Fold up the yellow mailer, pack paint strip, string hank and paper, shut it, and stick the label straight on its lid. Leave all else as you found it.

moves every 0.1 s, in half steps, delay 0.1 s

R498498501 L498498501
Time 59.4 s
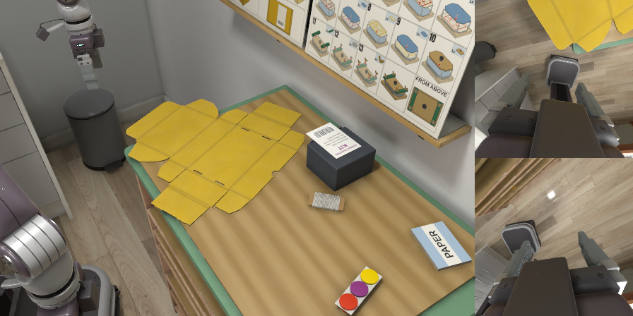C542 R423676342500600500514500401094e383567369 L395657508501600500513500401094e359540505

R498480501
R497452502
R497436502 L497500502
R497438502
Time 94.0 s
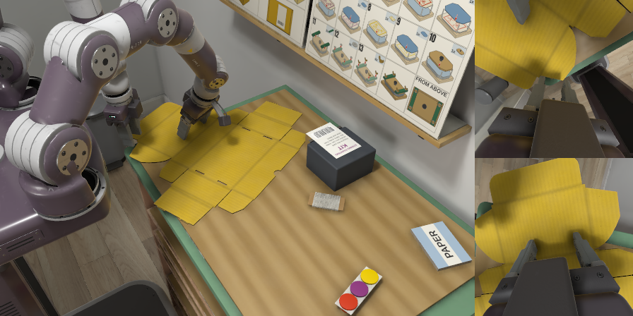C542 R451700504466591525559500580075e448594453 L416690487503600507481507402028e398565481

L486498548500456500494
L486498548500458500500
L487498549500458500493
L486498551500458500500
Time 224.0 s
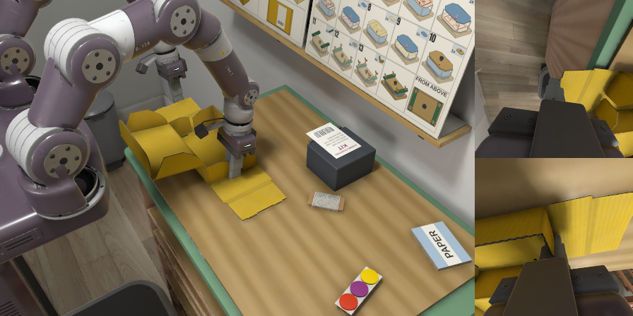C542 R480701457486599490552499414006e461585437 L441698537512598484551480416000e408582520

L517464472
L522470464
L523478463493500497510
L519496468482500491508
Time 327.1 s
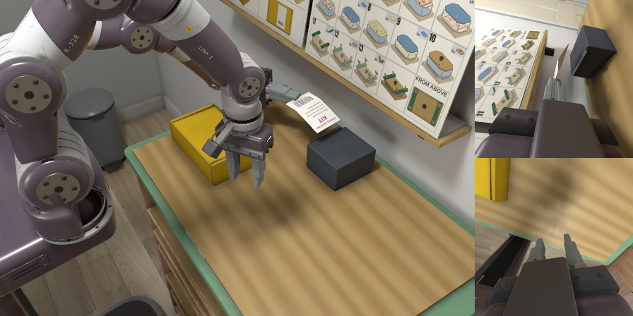C542 R488662414500600500592500460040e446552393 L518666489587499450502600501000e424619493

B467476571
B466475572
B467476570
B469478565
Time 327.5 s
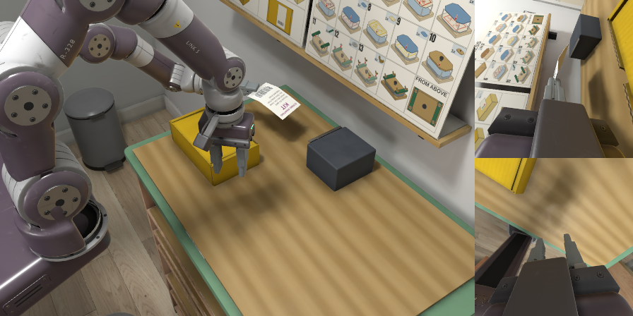C542 R480662421500600500598500480040e443552391 L493666501595499470501600501000e400620484

B473481557
B478485546
B485489533
B491494518
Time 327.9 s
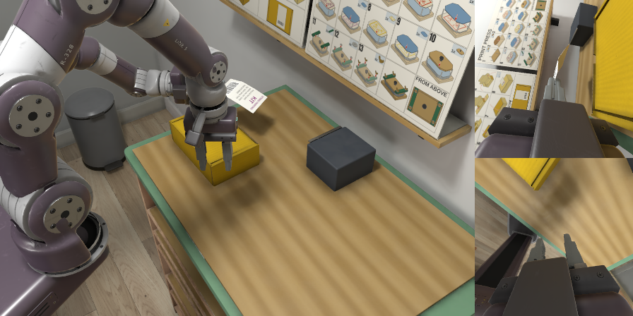C542 R473662424500600500600500495040e442552390 L475666505599499484501600502000e385620475

hold
hold
hold
hold
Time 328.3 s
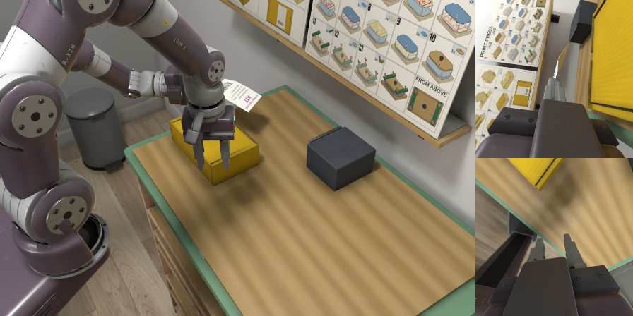C542 R473662425500600500600500496040e442552390 L474666505599499485501600501000e384620474

hold
hold
hold
hold
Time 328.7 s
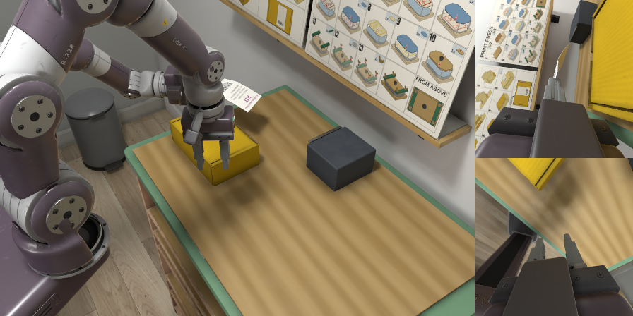C542 R473662424500600500600500496040e441552390 L474666505599499485501600502000e384620474

L493498486498486501500
L487498470498472504500
L485498460497466507500
L484498458497464507500
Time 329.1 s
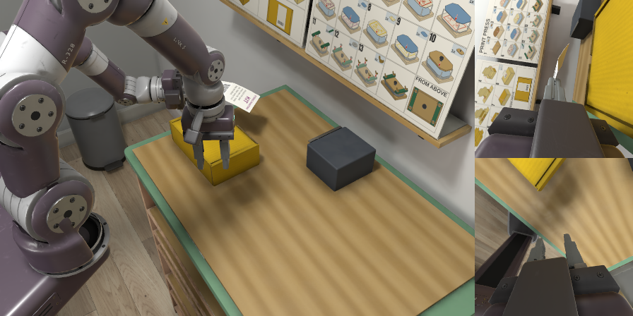C542 R473662424500600500600500496040e441552390 L472666502600501499499600500000e386613472

L482500459497464507500
L482500462496464505500
L482500462498466504500
L482500462499466506500
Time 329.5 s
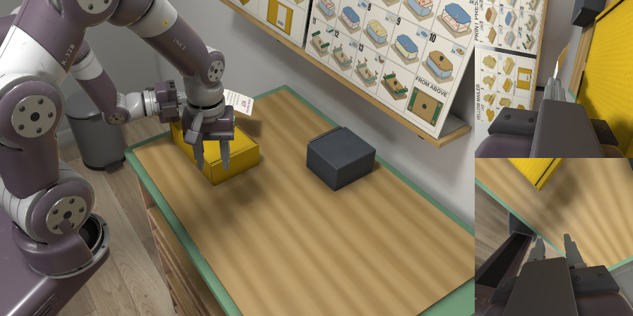C542 R473662424500600500600500496040e442552390 L469666493597505526495600497000e390601461

L479500461497464507500
L479500461497462507500
L479500461499464506500
R499498503500498500494 L479500461498464504500
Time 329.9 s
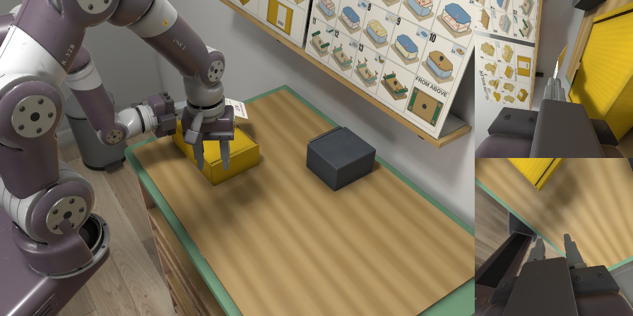C542 R473662424500600500600500496040e442552390 L465666485586510550492599493000e395595448

R505502526502490499500 L477498462498462504500
R511508553502480499491 L477500462497462507500
R518514574501470497500 L479508466497466507500
R522516591502464496490 L480518470498470504500
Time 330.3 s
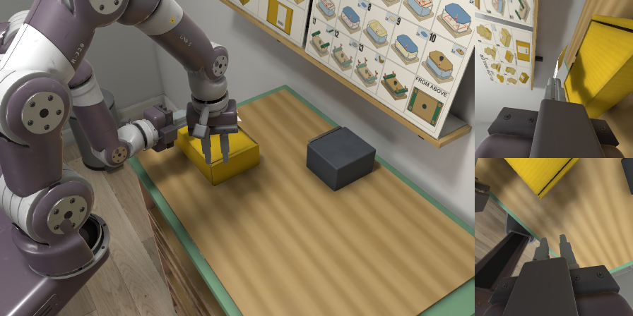C542 R475663432500600500600500506025e443554394 L460667477569515570490599488000e401592433

R525516599504462495500 L487536480498482501500
R526516600505460497493 L493550490
R525516599505460497500 L495546496
R523516595504462495495 L496532498
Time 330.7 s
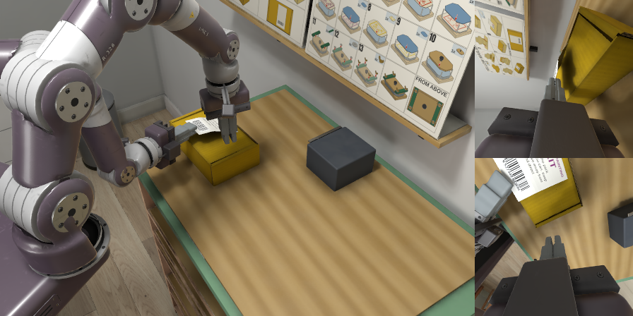C542 R482668456502600502592497538005e450566410 L458677474561516577491599486000e406601425

R519512579504470495500 L496524498
R513508559503476498500 L496518498
R507504532 L496510498
R501500509503496498500
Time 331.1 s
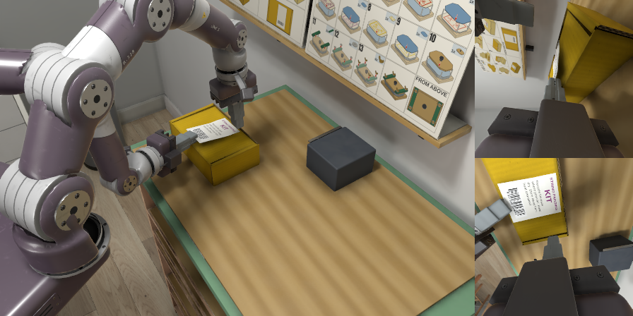C542 R485671469503600503585496553000e452574418 L458681473561516577491599486000e407605425

hold
hold
R497496499500500500500
L498498501
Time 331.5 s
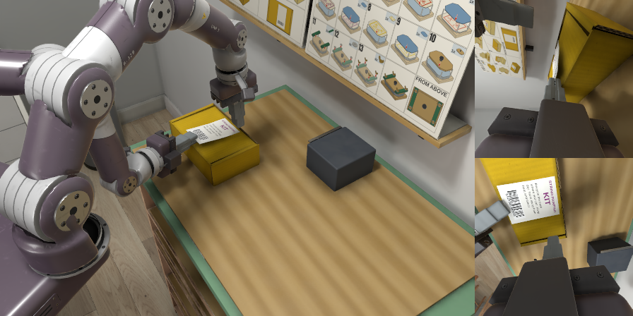C542 R485670469504600504584494554000e452574417 L458681473561516577491599486000e407605425

hold
R497498499 L498498501
hold
hold
R486512522498500501500 L496498498
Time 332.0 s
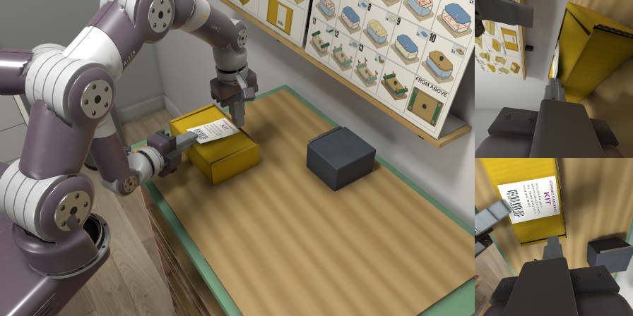C542 R485670469504600504584495554000e452574417 L458681474561517577491599486000e407605426

R471526546497500502500
R460536563495500503500 L496498501
R457542569495500503500 L496498501
R466546554
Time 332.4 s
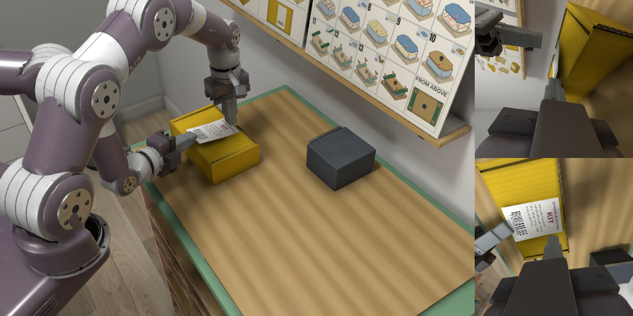C542 R478678481501600500584499554000e450585427 L458681474561517577491599486000e407605425

R480544531500498500500
R489530512
R494516502
R497510499
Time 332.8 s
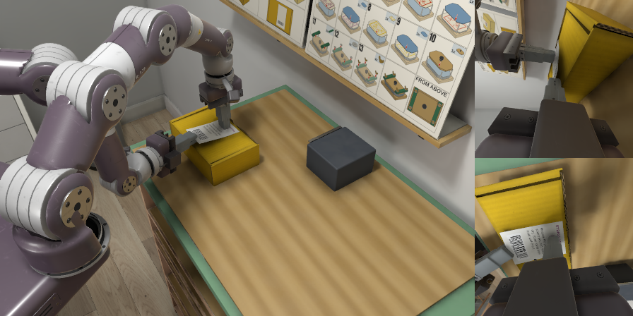C542 R475685485501600500584499554000e450592431 L458681474561517577491599486000e407605425

R499508498 L497498499500500500510
L497496499500500500509
L497494499
R500504500
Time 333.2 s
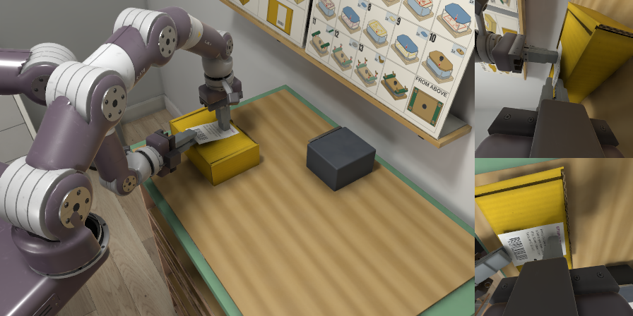C542 R475686485501600500584499554000e450592431 L458681473561516577491599487008e406605425

L496498498
L487496487
L478492474500500500508
L476484468
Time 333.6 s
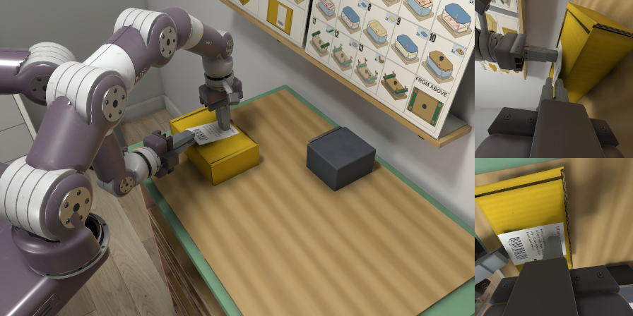C542 R475686485501600500584499554000e450593431 L456679471561516577491599487016e406603423

R497502499500502500510 L473478467500500500521
R492486496500502500507 L471458464
R479472487500500500510 L468444459500498500513
R460470476 L469444461
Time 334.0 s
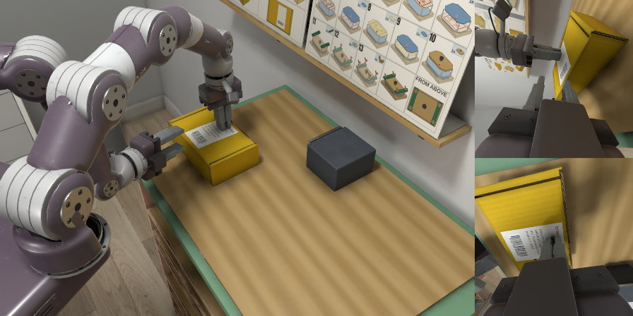C542 R474685485501600500584500554004e450592431 L450674464561517577490599486049e405598419

R446484466500500500520 L474454469
R453502469 L486472483
R467516479
R482522491
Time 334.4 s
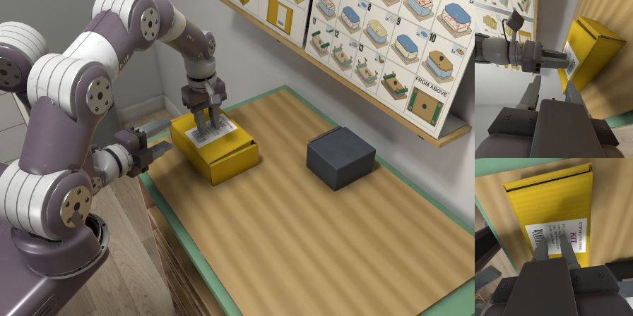C542 R465683479501600500584499554027e445583428 L446666458561517577490599486051e401588413

R493518497
R495512496 L497498499
R496502498
R498478497
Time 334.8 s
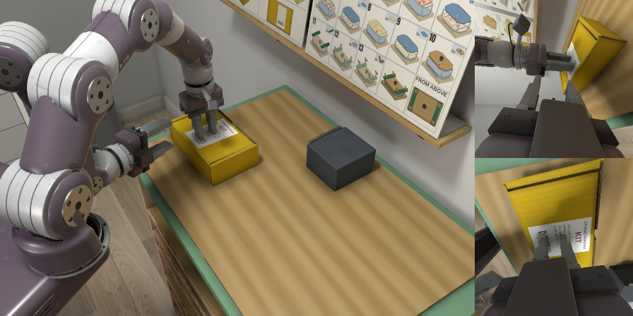C542 R464685478501600500584499554027e444583428 L446666459561517578491599486051e401589413

R501452494500500500513
R512430478
R523426456500500500520
R536436435
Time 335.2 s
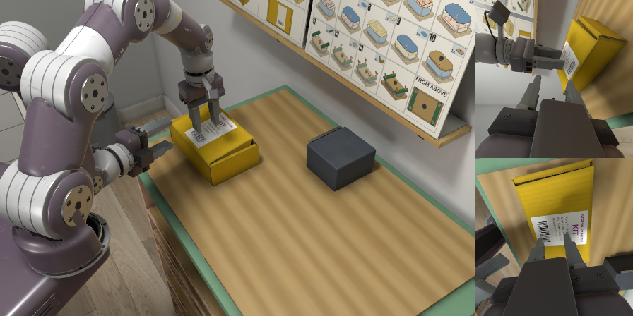C542 R466675475501600500584499554053e443577424 L446666459561517578491599486051e401589413

R544452425500500500510
R540464434
R530474451
R515484473
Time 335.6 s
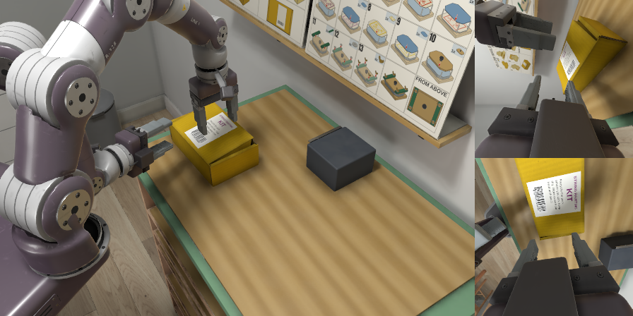C542 R474665461500600501584499554070e446566413 L446666459561517578491599486051e401589413

hold
hold
hold
hold
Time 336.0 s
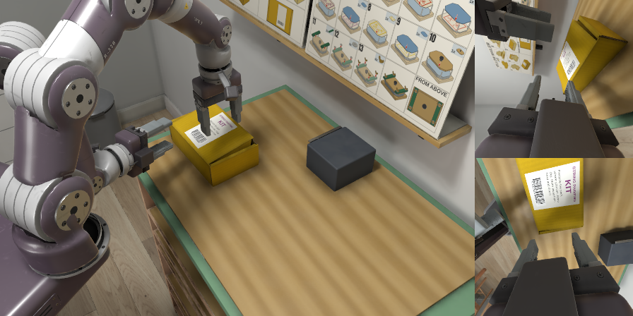C542 R476664459500600500584500554070e447565411 L446666459561517578491599486051e401589413

hold
L498498497
hold
L496498498
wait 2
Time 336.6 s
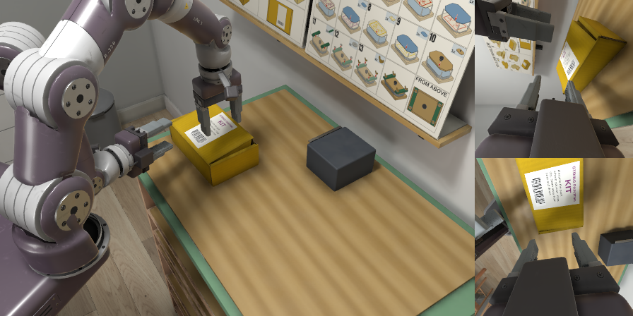C542 R476664459500600500584500554070e447565411 L446666458561517578490599486051e401589413

hold
R498506518499500498487
R499514542499500498467
R500522560500500500500
R501526569500498500479
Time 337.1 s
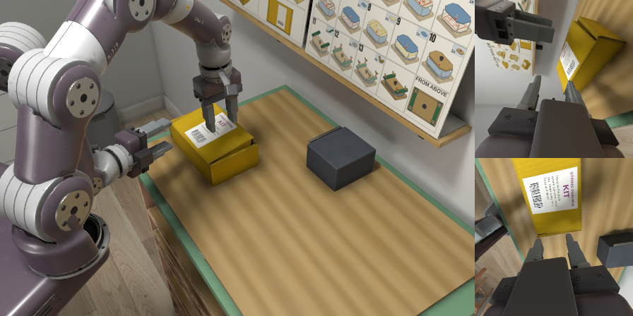C542 R476666463501600499584499554036e447568414 L446666458561517578491599486051e401589413

R500526572
R499524570502500499485
R500522558
R501520540
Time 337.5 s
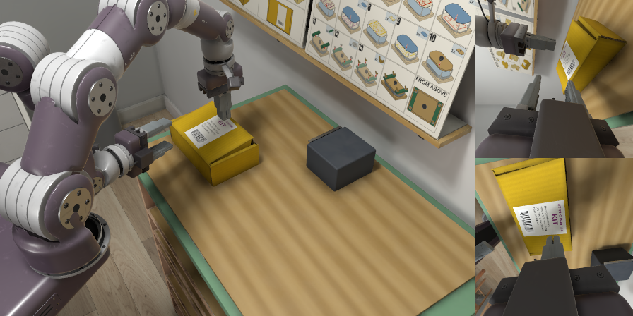C542 R476672480501600499584500554000e449583427 L446666459561517578490599486051e401588413

R499516527
R497510514
hold
hold
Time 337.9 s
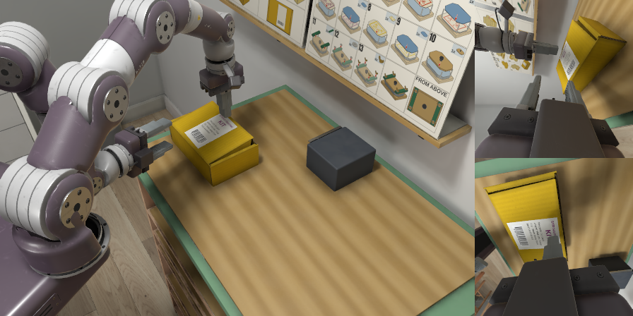C542 R477676485501600499584500554000e450586430 L446666459561517578490599486051e401588413

hold
R497516502
R497532507
R499530506
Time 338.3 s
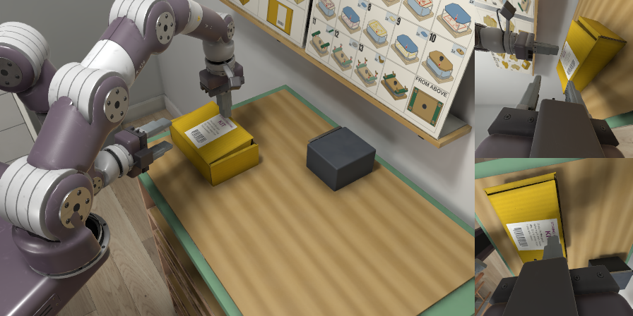C542 R476677486501600500584499554000e450586430 L446666458561517578491599486051e401588413

R498518501
R498514497
R498514497
R497514499
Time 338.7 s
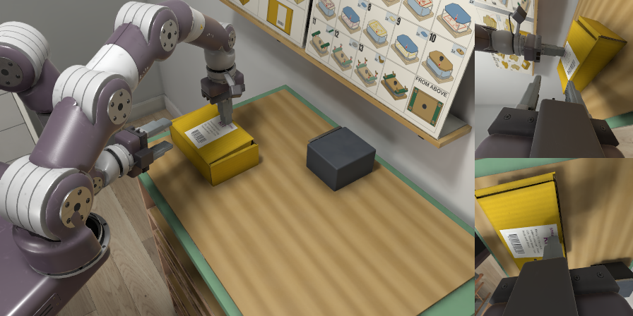C542 R477682486501600500584499554000e451590432 L446666459561517578491599486051e401588413

R497514499
R497516499
R497514499
R497508499
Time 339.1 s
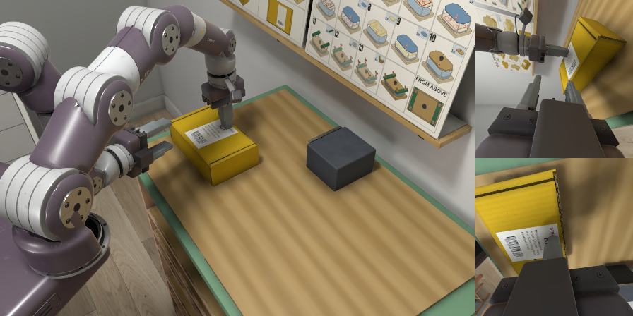C542 R477686486501600500584499554000e451593433 L446666458561517578491599486051e401588413

R496506498
R496498498
R496492498
R496484498
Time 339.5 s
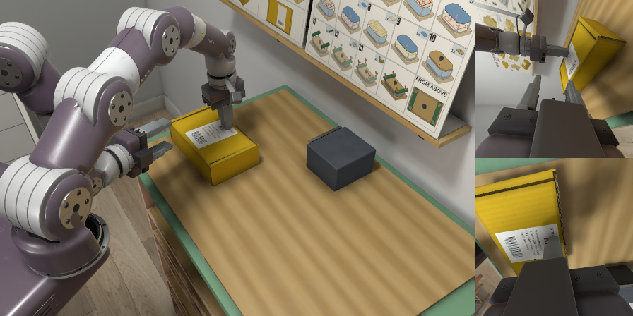C542 R477686486501600500584499554000e451593432 L446666458561517578491599486051e401589413

R498474497
R495462489
R496452479500500500527
R499448460
